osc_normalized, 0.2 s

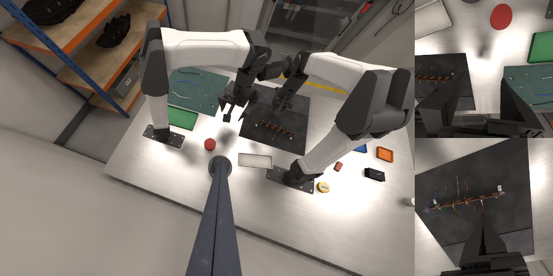R 299 -158 58, -11 0 -99, 9 100 -1, 0. L 196 25 137, 1 -1 -100, 25 97 -1, 75. Camera -107 18 617, 34 12 -93, 33 -94 0

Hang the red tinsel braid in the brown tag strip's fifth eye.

[-0.006, 0.000, -0.003, 0.000, 0.000, 0.000, 1.00, 0.000, 0.000, 0.000, 0.000, 0.000, 0.000, -1.00]
